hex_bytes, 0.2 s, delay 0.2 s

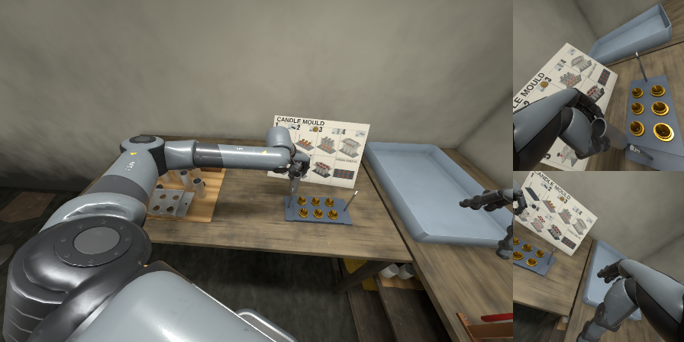R 504 348 182, 1 100 -1, 32 1 95, 96, tips 17 -13 122, 29 106 123, 6 107 125, -18 107 121. L 161 492 477, 0 100 0, -82 0 -58, 31, tips 17 -22 123, 26 -70 124, 6 -70 124, -13 -42 57. Base. Head 27 45. Camera 646, 0 70 71, 100 0 0

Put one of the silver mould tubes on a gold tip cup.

8008008008008008000008008008008008008008008008008008008009CF67A7F8800800800D3A800800800800800800800800800800800800800800800800800
